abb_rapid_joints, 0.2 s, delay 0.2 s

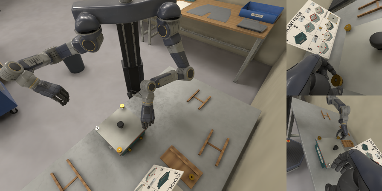R joints 107 70 -69 95 110 -109 -80, 266 -436 322, 0 -1 -100, 26 97 -1, 40, tips 15 19 124, 21 74 126, 4 74 125, -13 75 122, -28 76 109. L joints 31 29 -91 102 2 -75 49, 412 -19 126, 0 0 -100, -95 30 0, 18, tips 16 -24 124, 15 -69 125, 6 -44 69, -10 -42 62, -22 -40 56. Torso joints 754. Base. Camera 855 -88 916, -64 10 -76, 22 97 -5
T_ROB_R: MoveAbsJ [106.8,70.1,-69.3,94.8,109.6,-109.1,-80.2], vmax, fine, tool0;
T_ROB_R: g_MoveTo 39.7;
T_ROB_R: Set_thumb [15.0,19.2,124.4];
T_ROB_R: Set_index [21.3,74.2,125.6];
T_ROB_R: Set_middle [4.3,73.6,125.4];
T_ROB_R: Set_ring [-13.0,74.7,122.0];
T_ROB_R: Set_little [-27.6,76.1,109.3];
T_ROB_L: MoveAbsJ [30.8,29.0,-90.6,102.2,1.8,-75.2,49.2], vmax, fine, tool0;
T_ROB_L: g_MoveTo 17.8;
T_ROB_L: Set_thumb [16.4,-23.9,123.7];
T_ROB_L: Set_index [15.4,-69.1,124.8];
T_ROB_L: Set_middle [6.2,-44.2,69.4];
T_ROB_L: Set_ring [-10.1,-42.0,61.6];
T_ROB_L: Set_little [-21.7,-40.4,55.7];
Set_torso [754.5];
Set_base [0.0,0.0,0.0];

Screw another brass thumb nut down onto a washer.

T_ROB_R: g_MoveTo 39.8;
T_ROB_R: Set_thumb [15.2,19.0,124.4];
T_ROB_R: Set_index [21.3,73.7,125.6];
T_ROB_R: Set_middle [4.3,73.5,125.3];
T_ROB_R: Set_little [-28.0,76.6,109.3];
T_ROB_L: g_MoveTo 0.0;
T_ROB_L: Set_thumb [13.4,-38.7,121.0];
T_ROB_L: Set_index [17.4,-54.0,121.9];
T_ROB_L: Set_middle [6.2,-44.3,69.1];
T_ROB_L: Set_ring [-10.2,-42.0,61.7];
T_ROB_L: Set_little [-20.9,-40.5,55.0];
